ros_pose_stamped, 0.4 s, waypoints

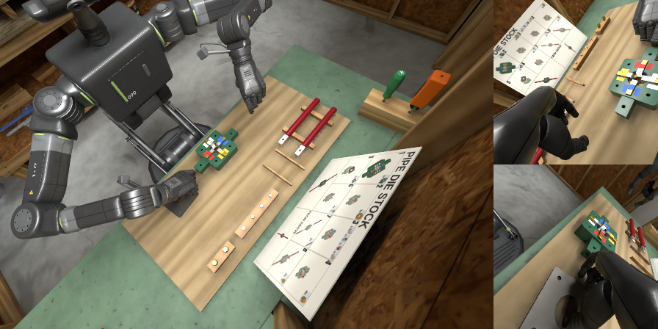R 447 -159 9, 0 0 -100, -9 100 0, 24, tips 16 20 106, 16 75 108, 6 43 74, -10 40 66, -22 39 60. L 463 171 130, 0 0 -100, -87 50 0, 21, tips 15 -22 124, 15 -72 126, 6 -43 74, -10 -40 66, -22 -39 60. Base. Camera 819 -164 742, -33 25 -91, 76 64 -10
right_pose: {position: {x: 0.4471, y: -0.1589, z: 0.0085}, orientation: {x: -0.043, y: 0.999, z: 0.000, w: 0.001}}
right_gripper: {position: 0.0239}
right_thumb: {thumb_x: 0.0160, thumb_y: 0.0203, thumb_z: 0.1061}
right_index: {index_x: 0.0162, index_y: 0.0751, index_z: 0.1078}
right_middle: {middle_x: 0.0063, middle_y: 0.0432, middle_z: 0.0739}
right_ring: {ring_x: -0.0098, ring_y: 0.0401, ring_z: 0.0658}
right_little: {little_x: -0.0217, little_y: 0.0389, little_z: 0.0599}
left_pose: {position: {x: 0.4631, y: 0.1709, z: 0.1297}, orientation: {x: 0.499, y: -0.866, z: 0.000, w: 0.002}}
left_gripper: {position: 0.0206}
left_thumb: {thumb_x: 0.0151, thumb_y: -0.0219, thumb_z: 0.1243}
left_index: {index_x: 0.0148, index_y: -0.0716, index_z: 0.1257}
left_middle: {middle_x: 0.0065, middle_y: -0.0433, middle_z: 0.0740}
left_ring: {ring_x: -0.0098, ring_y: -0.0402, ring_z: 0.0661}
left_little: {little_x: -0.0216, little_y: -0.0387, little_z: 0.0599}
base: {forward: 0.0000, left: 0.0000, turn_left: 0.000}

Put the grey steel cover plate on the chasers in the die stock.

right_pose: {position: {x: 0.4471, y: -0.1605, z: 0.0084}, orientation: {x: -0.043, y: 0.999, z: -0.001, w: 0.001}}
right_gripper: {position: 0.0166}
right_thumb: {thumb_x: 0.0169, thumb_y: 0.0236, thumb_z: 0.1061}
right_index: {index_x: 0.0170, index_y: 0.0667, index_z: 0.1076}
right_middle: {middle_x: 0.0063, middle_y: 0.0434, middle_z: 0.0736}
right_ring: {ring_x: -0.0099, ring_y: 0.0401, ring_z: 0.0649}
right_little: {little_x: -0.0215, little_y: 0.0389, little_z: 0.0600}
left_pose: {position: {x: 0.4631, y: 0.1711, z: 0.1290}, orientation: {x: 0.503, y: -0.864, z: 0.001, w: 0.001}}
left_gripper: {position: 0.0208}
left_thumb: {thumb_x: 0.0153, thumb_y: -0.0216, thumb_z: 0.1243}
left_index: {index_x: 0.0148, index_y: -0.0714, index_z: 0.1257}
left_middle: {middle_x: 0.0064, middle_y: -0.0441, middle_z: 0.0742}
left_ring: {ring_x: -0.0098, ring_y: -0.0393, ring_z: 0.0655}
left_little: {little_x: -0.0214, little_y: -0.0387, little_z: 0.0600}
base: {forward: -0.0001, left: -0.0001, turn_left: 0.000}
